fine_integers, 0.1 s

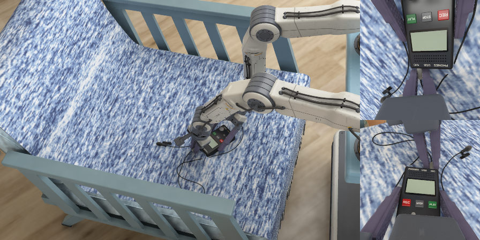R 771 -41 415, 53 54 -65, 72 -70 0, 66. L 835 -3 416, 22 -15 -96, -68 68 -26, 8. Camera 521 1092 2163, 18 -56 -81, -98 -16 -10
77106,-4068,41503,-23868,-10058,-11047,6556,83524,-268,41630,-11488,27411,-3354,784

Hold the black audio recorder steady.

77324,-3855,41469,-23797,-10131,-11043,5937,83742,39,41613,-11510,27544,-3399,515
